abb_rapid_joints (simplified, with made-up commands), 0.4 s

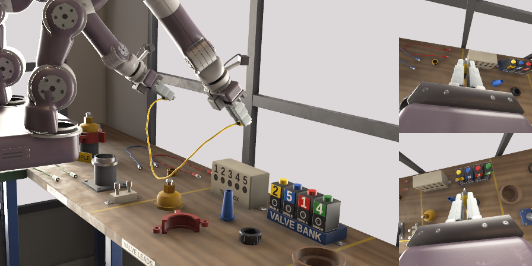R joints 21 11 25 107 91 14 72, 528 -309 335, 64 1 -76, 2 -100 0, 13. L joints -23 -13 65 89 55 -24 141, 531 74 340, 82 1 -57, 1 -100 -1, 13. Torso joints 860. Base. Camera -390 -1439 631, 55 80 -23, 83 -56 3
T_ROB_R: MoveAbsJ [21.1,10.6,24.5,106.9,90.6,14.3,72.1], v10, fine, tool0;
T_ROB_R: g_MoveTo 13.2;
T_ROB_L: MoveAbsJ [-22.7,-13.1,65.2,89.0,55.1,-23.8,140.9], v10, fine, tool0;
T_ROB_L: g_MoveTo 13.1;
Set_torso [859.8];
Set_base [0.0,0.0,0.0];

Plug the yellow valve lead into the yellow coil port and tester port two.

T_ROB_R: MoveAbsJ [21.1,10.9,24.4,106.8,90.5,14.2,72.2], v10, fine, tool0;
T_ROB_R: g_MoveTo 0.4;
T_ROB_L: MoveAbsJ [-22.6,-12.8,65.2,88.8,55.0,-23.7,140.9], v10, fine, tool0;
T_ROB_L: g_MoveTo 0.5;
Set_base [-0.7,0.2,0.0];
